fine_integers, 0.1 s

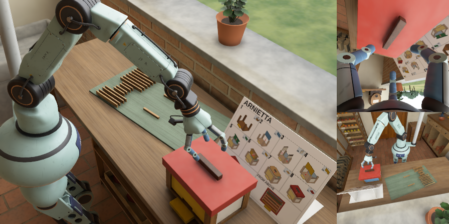R 488 -384 268, 32 -29 -90, 93 27 24, 88, tips 0 -52 146, 45 26 146, -45 26 146. Base. Camera 81 -1082 1131, 27 70 -66, 93 -36 0
48760,-38415,26827,16707,21156,-504,8816,0,-5239,14650,4484,2585,14631,-4518,2592,14649,0,0,0

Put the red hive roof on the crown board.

47618,-37530,28845,15702,19883,-403,8847,0,-5260,14651,4517,2598,14632,-4520,2580,14638,-1,7,1
